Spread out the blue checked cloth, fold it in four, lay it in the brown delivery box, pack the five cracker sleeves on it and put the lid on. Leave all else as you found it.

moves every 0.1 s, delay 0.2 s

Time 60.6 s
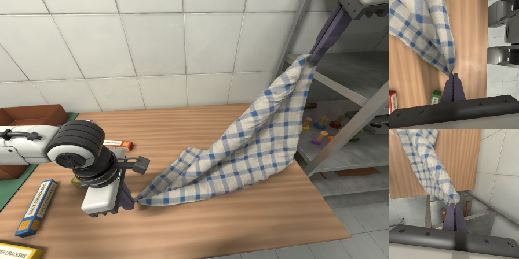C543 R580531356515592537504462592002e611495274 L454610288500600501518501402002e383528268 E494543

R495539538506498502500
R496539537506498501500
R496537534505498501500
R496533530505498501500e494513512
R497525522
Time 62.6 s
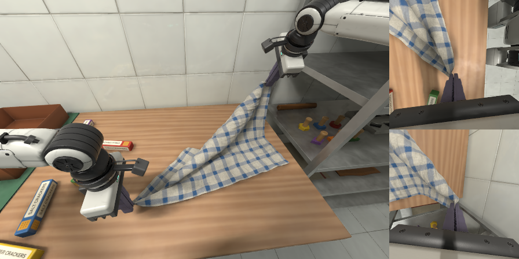C543 R575565389509585551501448586002e605511289 L454610286500600500520500402002e383528268 E494543

R491542518502499500500e488515513
R490543517503499500500e488519513
R490543515503498500500e488521513
R491540513502498501500e489521511
R492537510e490519508
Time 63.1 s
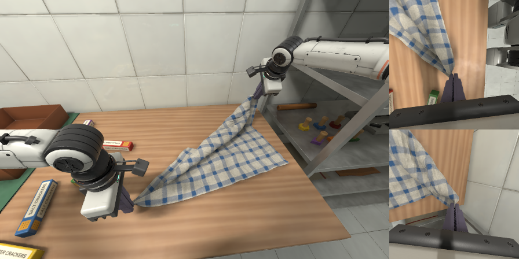C543 R570586398508584554498446584002e600520296 L454610286500600500520500402002e383528268 E494543

R492536507501499501500e490519508
R492535505500499501500e490518506
R493532504500499501500e489517507
R494528503
R496520502500499500500
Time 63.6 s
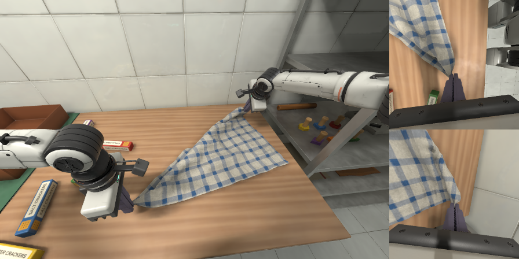C543 R566608403505583555497445583002e593531301 L454610286500600500520500402002e383528268 E494543

R497512502500499500526
R498505501
hold
hold
hold
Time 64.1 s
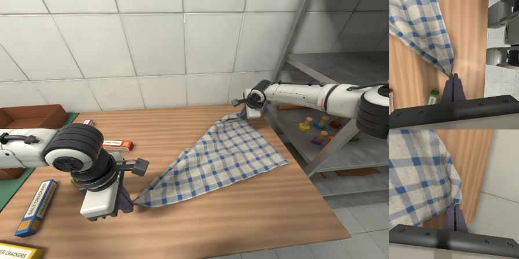C543 R564617405504583555496445584002e590536303 L454610286500600500520500402002e383528268 E494543

hold
R501499500
R501495501
R502490501
R504483500500500499500
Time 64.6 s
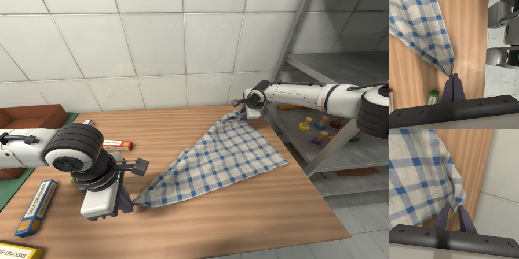C543 R564617405504583555496445583028e590536302 L454610286500600500520500402002e383528268 E494543

R506477497499500498503
R508474489497500497500
R510476478494499497509e515479491
R512480467492498497500e521479487
R513483458490498497505e525482483
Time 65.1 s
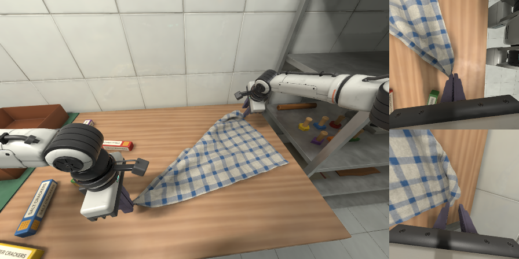C543 R566607403506584554495447584028e593531301 L454610286500600500520500402002e383528268 E494543

R514486453489498497500e525483481
R515489451489497497500e525486480
R515493450488497497500e523489480
R516498450488497497500e520493482
R517505451488497497500
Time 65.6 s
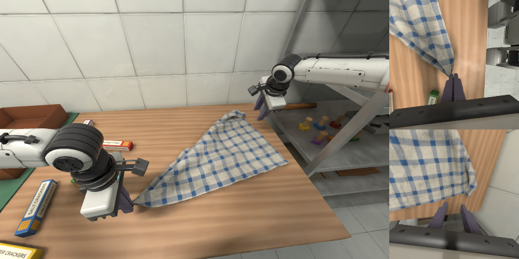C543 R573598380509592539488462592042e607521291 L454610286500600500520500402002e383528268 E494543

R518510451487497497503
R518512451487497497500
R517513451488497497500e515503484
R516512455489498497500e514503484
R514509461490498497500e511503487
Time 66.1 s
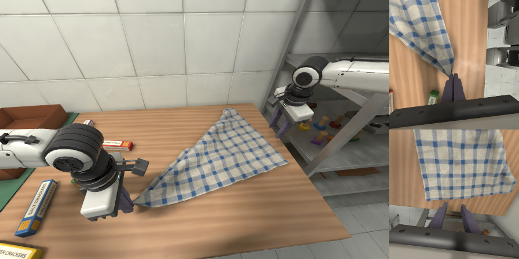C543 R583600353513597519481484597042e618520281 L454610286500600500520500402002e383528268 E494543

R511507472492498498500
R507504483495499499500
R503502492
hold
R500500500
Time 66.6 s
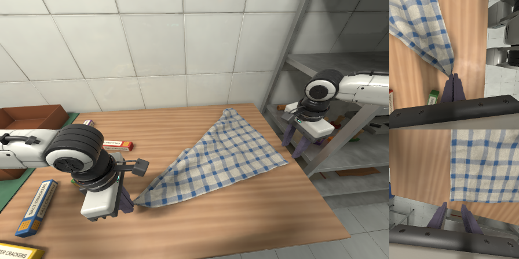C543 R590605335517599505477499597045e624522274 L454610286500600500520500402002e383528268 E494543

hold
hold
R500504500
R499510500
R498517500500499500500
R498522500e500512503
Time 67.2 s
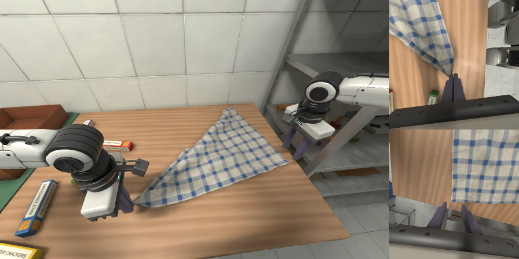C543 R590606334517599504477500597045e624522274 L454610286500600500520500402002e383528268 E494543

R499525500500499500500
R500525500
R499521500
R499516500
R500510500
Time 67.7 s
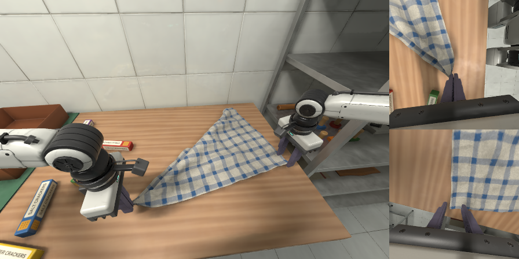C543 R589618334517598504475500597045e623527276 L454610286500600500520500402002e383528268 E494543

R500506500
hold
hold
R501504500499500500460
R501504500499500500460
R501504500500499500460
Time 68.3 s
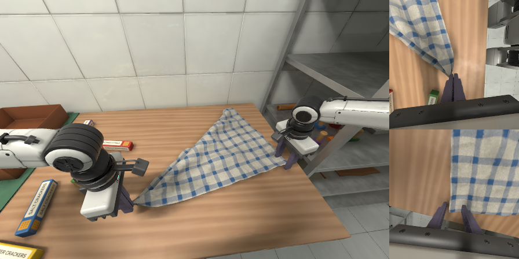C543 R589622334517598505476500597045e623529277 L454610286500600500520500402002e383528268 E494543

hold
R500503499499500500500
hold
hold
R501503499499500500460
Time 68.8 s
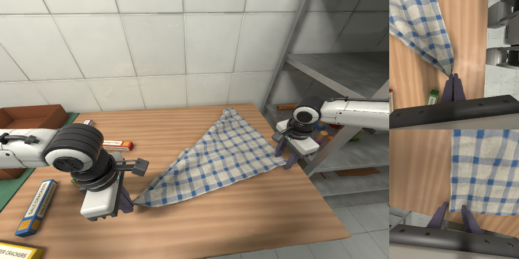C543 R589622334516599505475499597045e623529277 L454610286500600500520500402002e383528268 E494543

hold
hold
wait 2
R501498499 L500497501501500500500
R501491500500500499500 L500493503
R500479503501501500500 L500488505501500500500
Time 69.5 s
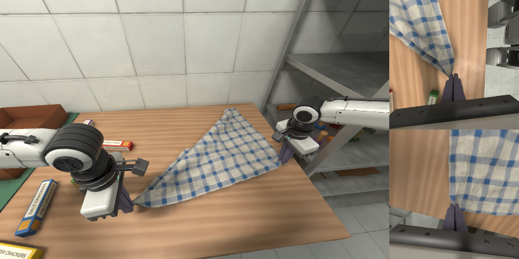C543 R589622335516599505475499597002e623529277 L454610286500600500520500402002e383528268 E494543

R499469504502501500500 L499483508502500500500
R498461505503501500500e503487493 L498478510503500500500
R498457505503501501500e502487494 L498474512503499501500
R498455507503501501500e502488494 L499468515504499501500
R498454509504501501500e501486494 L499464519505500501500
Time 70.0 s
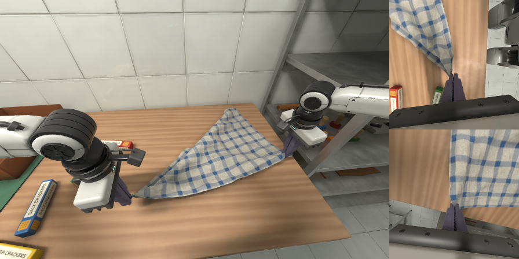C543 R588609336516598508476496597002e624525274 L453602290500600503520503402002e382524266 E494543

R497452511506502501500 L498460523506500501500
R496451512507502501500 L497456525507500501500
R496451513507502501500 L497455526507500501500
R496452513507502501500 L497455527507500501500e505480497
R496453514507502502500 L498455527507500501500e507480498
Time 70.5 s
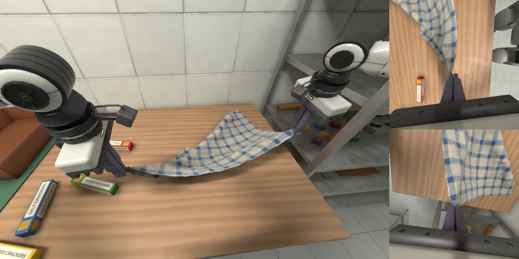C543 R587582341514597517479486597002e625518271 L452581301498599513520513403002e383515265 E494543

R496454514507502502500 L498455528508500501500e508482499
R496455514508502502500 L498455529508500501500e508484500
R495456515508502502500 L497456529509500501500e509485501
R495457515509502502500 L497457531509500501500e510485501
R495458516509503502500 L497458533509500501500e512485502
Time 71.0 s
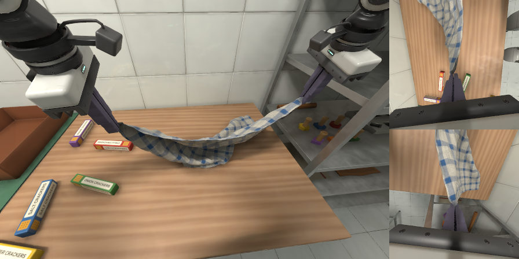C543 R585556348512595530483472595002e622511271 L451556316497596526519526405002e387505264 E494543

R495459518509503502500 L498459535510499501500
R493460519510502503500 L498460536511499502500
R493462519511502503500e492487501 L497462538512500502500
R493464521512503503500e492487501 L497464540512500501500
R494468527512502503500e491490504 L496468543512500501500
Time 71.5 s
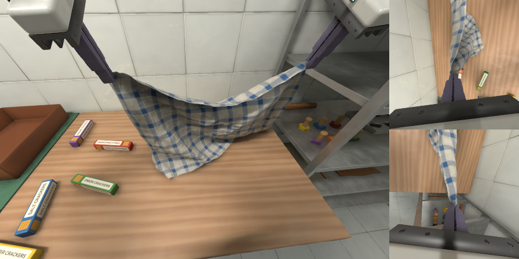C543 R581533358509589545489456589002e617503273 L450533335495591542519542411002e395498266 E494543

R495474534511501503500 L494474546512500502500
R497481541511501503500 L492481549512500502500
R498486547511500502500 L491486551512500501500e511502509
R498488552511499501500 L490489552511500501500e512503510
R499489552511500500500 L489490551511500501500e513506512
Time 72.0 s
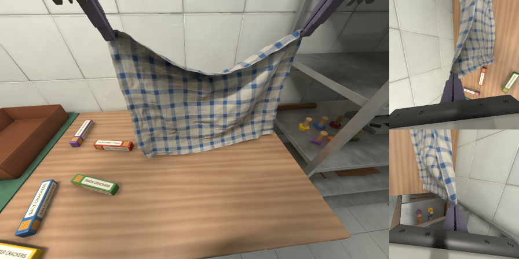C543 R578517374506579561495439579002e611499277 L447517359493580560518560422002e403495271 E494543

R499491549511500500500 L490492548510500501500e514507512
R499492543509499501500 L491493542509500501500
R500493531507499501500 L494494531507500501500
R500496519505500500500 L497496519505500500500
R500498509 L499498509503500500500
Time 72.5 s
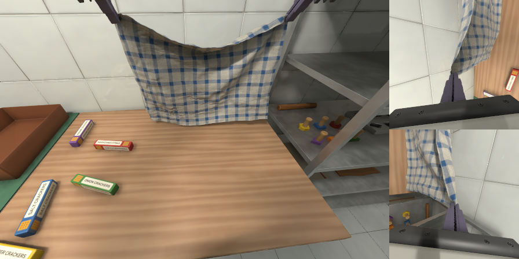C543 R578511401504567574496426567002e599499287 L441511385491568573516573434002e411497278 E494543

hold
hold
hold
hold
hold
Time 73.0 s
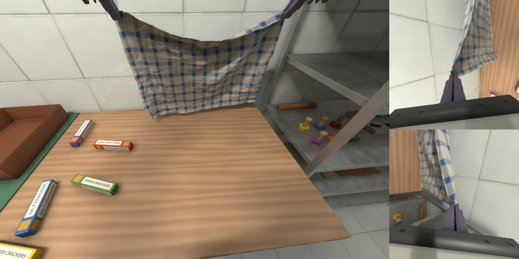C543 R578510406504564577496423564002e596500290 L440510391491564576516576437002e414498279 E494543

hold
hold
R500499500501500500500
hold
hold
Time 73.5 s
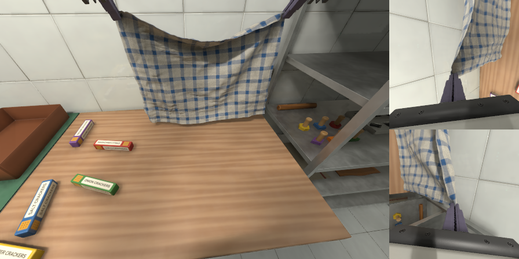C543 R578510406504564577496423564002e596500290 L440510391491565576516576437002e414498279 E494543

hold
hold
hold
hold
hold
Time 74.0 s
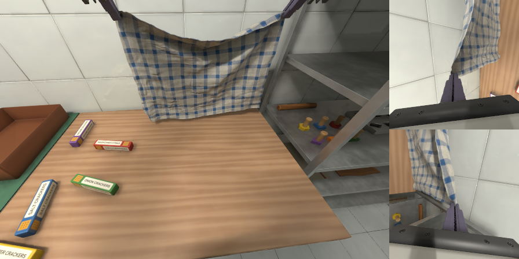C543 R578510406504563577496423563002e596500290 L440510391491565576516576437002e414498279 E494543

hold
hold
R500500500
hold
hold
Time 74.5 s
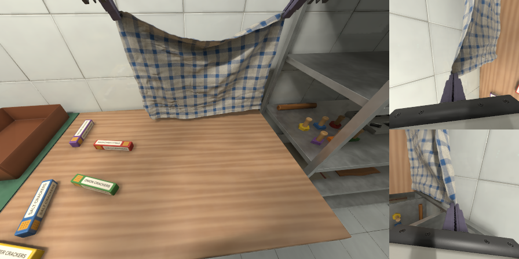C543 R578510406504563577496423563002e596500290 L440510391491565576516576437002e414498279 E494543

hold
hold
hold
hold
hold
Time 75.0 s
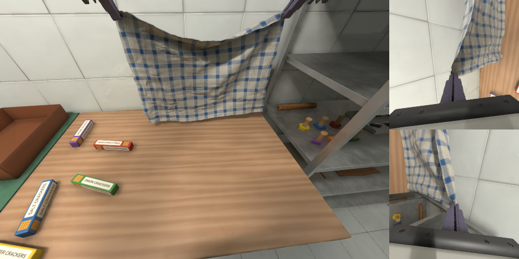C543 R578510406504563577496423563002e596500290 L440510391491565576516576437002e414498279 E494543

hold
hold
hold
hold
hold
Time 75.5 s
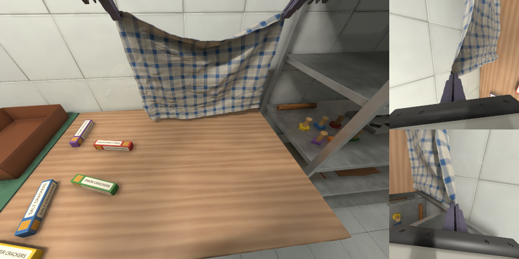C543 R578510406504563577496423563002e596500290 L440510391491565576516576437002e414498279 E494543

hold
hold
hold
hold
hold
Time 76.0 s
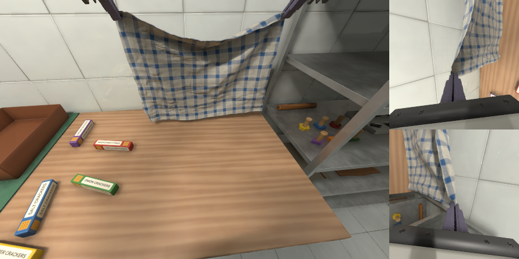C543 R578510406504563577496423563002e596500290 L440510391491565576516576437002e414498279 E494543

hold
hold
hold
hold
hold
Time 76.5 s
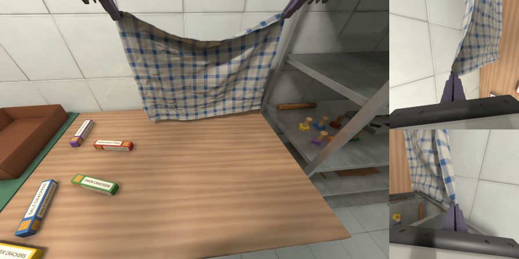C543 R578510406504563577496423563002e596500290 L440510391491565576516576437002e414498279 E494543

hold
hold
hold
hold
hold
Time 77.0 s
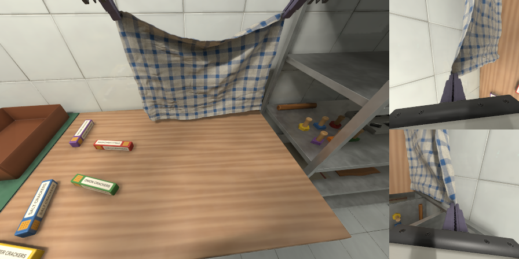C543 R578510406504563577496423563002e596500290 L440510391491565576516576437002e414498279 E494543

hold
R501504494499500500500 L500504494499500500500
R502509487497500500500 L501509487498500500500
R504515478495500500500e517500489 L501515477495500499500
R506522469492500499500e521501485 L501521468492500499500
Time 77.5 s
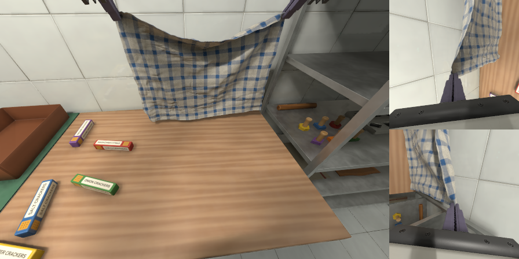C543 R578511405504564577496423564002e597500289 L440511389491565575516576437002e413498279 E494543

R507527462491501499500e524504484 L502526462491500499500
R507529458490501499500e525507483 L503529458490500499500
R507530457489500499500e523508483 L503531457490500499500
R507531458489500500500e521509484 L503531458489500498500
R506533460490501500500e519510485 L503533460489500498500
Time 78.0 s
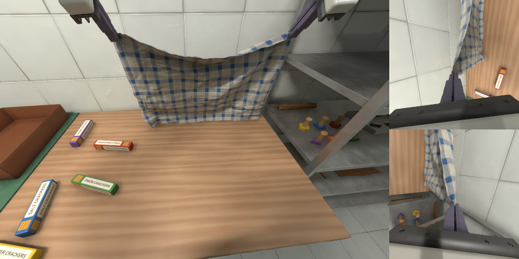C543 R581523388506573568495432574002e610502281 L441523372492574566517567427002e401500273 E494543

R506535462490501499500 L503535462490500499500
R505537464491501499500 L503538463491500499500e486507491
R504539465491500499500 L504538465492500499500
R504539465492500500500 L504538466492500499500
R504538466492501500500 L504539466491500499500
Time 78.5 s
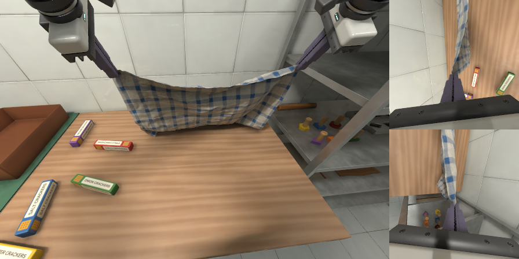C543 R584542366508584554496446584002e621509272 L443542350494585553519553417002e391504268 E494543

R504538466491501499500 L504538466491501499500
R503538466491500499500e510511487 L504538466492501499500
R503538466492500500500 L504538466492500499500
R504537465492501500500 L504538465492500499500e493510496
R505538465492501499500 L504538466492500499500e495509497
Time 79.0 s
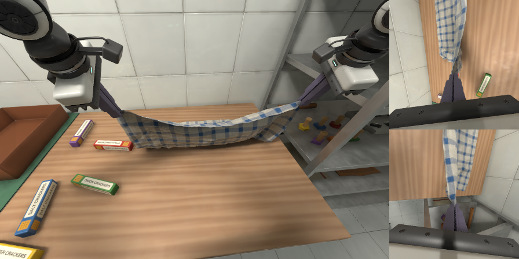C543 R586563347509591541495459591002e629518264 L445563331496591540519540410002e385511264 E494543

R504538466492500499500 L504538466492500499500
R503538466492500499500 L504537466492500499500
R504537466492501499500 L504537466492500499500
R504537466492501499500 L504537465492500499500
R504537466492500500500 L503538465492500499500
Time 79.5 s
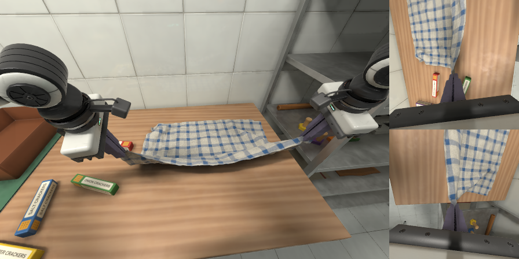C543 R588584328511595528496472596002e634527256 L447584312497596527520527406002e381518263 E494543

R504537466492500500500 L503537466492500499500e499512501
R503535466492501499500 L504535466492500499500
R504531467492501499500 L504531468492500499500
R504527468492501499500 L503528468491500499500
R503523469491500499500 L504523469491500499500
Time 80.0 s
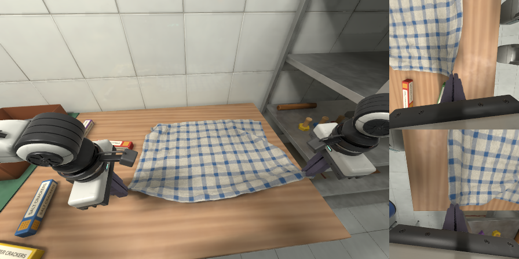C543 R590603311512598515497485599002e637534248 L449603295498599514520514403002e379526263 E494543

R503519471491500499500 L504518471491500499500
R503516473491501499500 L503516473491500499500
R503513476492501499500 L502514476492500499500
R502509482494500499500 L502509482494500499500
R501506489496500500500 L502506489496500499500
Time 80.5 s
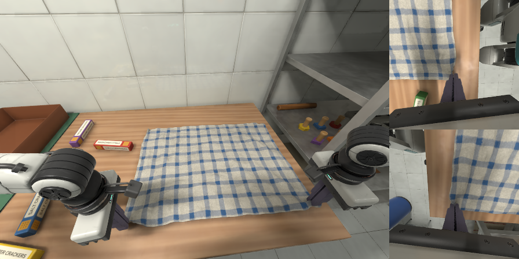C543 R592617292514599498498503600002e637537244 L451617276500600496520496402002e379533264 E494543

R501503495 L501503495
R500501499499500500500 L500501499499500500500
R500500500
hold
hold
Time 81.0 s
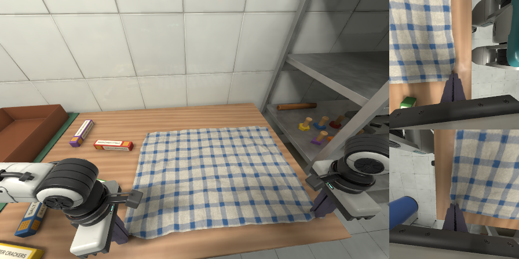C543 R593620287515599491498509600002e638537244 L452620271501599490520490403002e379535264 E494543

R500500500500500500524 L500500500500500500524
hold
hold
hold
hold
hold
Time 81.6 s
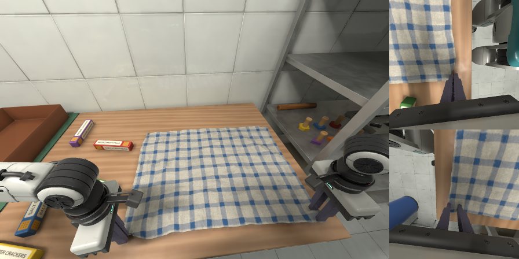C543 R593620287515598491498509600026e638537244 L452620271501599490520490403012e379535264 E494543

R500499498499500500500 L500499498499500500500
R501499494497500499500 L501499493497500500500
R501497488494501499500 L501497488494500499500
R502493481490501499500e500499503 L502493482490501499500e500496501
R502487481490501499500 L502487481490500499500
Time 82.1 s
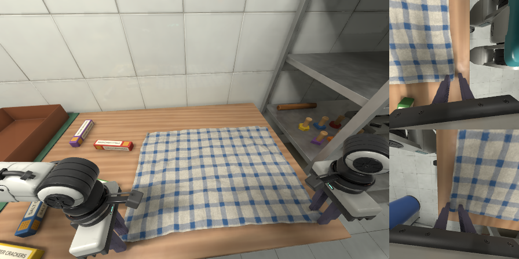C543 R593620285516598488498513599026e638537244 L452620268502599487520487403026e379535264 E494543

R502481486492501499500 L502481485492500499500
R500476496 L501476496
R499473509502500500500 L499473509501500500500
R498474518506499501500 L498474519506500501500
R498478523508499501500 L497478523509500501500
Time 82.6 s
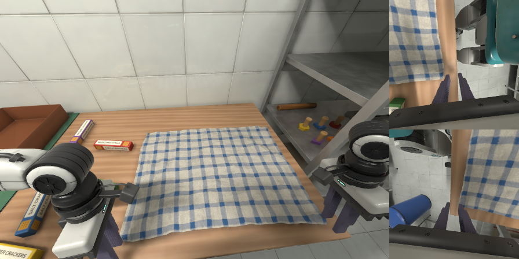C543 R594612278517595475500525597026e637536244 L453612262503596474519474405026e379532263 E494543

R498484521508499501500 L497484521509500501500
R498489515506500500500 L498489516506500501500
R499494509504500500500 L499494509503500501500
hold
hold
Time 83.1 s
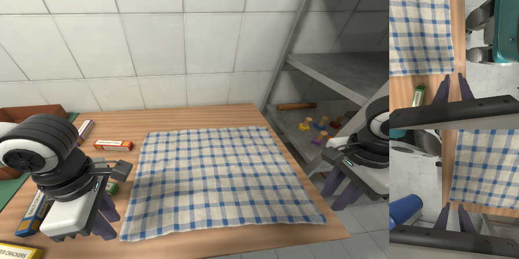C543 R593600289516598489499512599026e637535245 L452600273502599487520487403026e378526262 E494543

L500500500
hold
R500500503 L500500503
R500500508500499500500 L500500509501499499500
R499500518501498500504 L499500519502499498505e497498497
R498500531502497499500 L498500532503498496500e498499497
